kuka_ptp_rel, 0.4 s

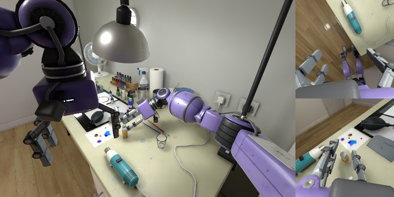R joints 87 56 -43 56 124 -68 -51, 776 -132 88, 17 83 -54, 84 -40 -36, 48. L joints 133 60 -68 113 -70 98 -94, 488 14 274, 0 0 -100, 0 -100 0, 128. Torso joints 319. Head -22 27. Camera 218 -35 513, 83 -33 -46, -37 -93 0

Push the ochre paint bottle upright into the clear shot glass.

R: PTP_REL {A1 6.61, A2 1.64, A3 -8.07, A4 5.65, A5 -12.00, A6 0.51, A7 12.72}
L: PTP_REL {A1 0.00, A2 -0.05, A3 -0.01, A4 -0.06, A5 -0.02, A6 0.01, A7 -0.01}
